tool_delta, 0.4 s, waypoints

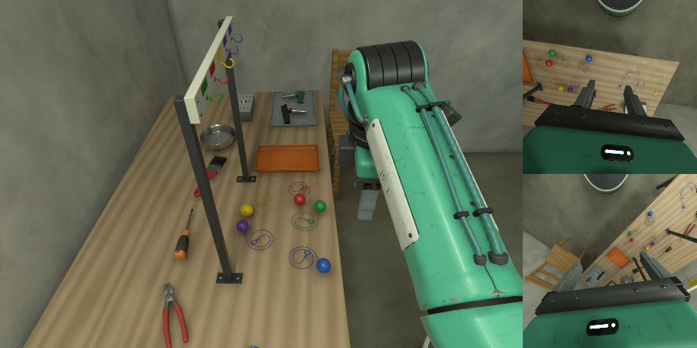R 324 88 771, 0 100 0, -66 0 -75, 110. L 131 386 368, 1 100 4, -13 4 -99, 55. Camera 811, -6 66 75, 100 8 0

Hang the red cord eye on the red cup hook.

R500500500500500500500 L462363494501498481490
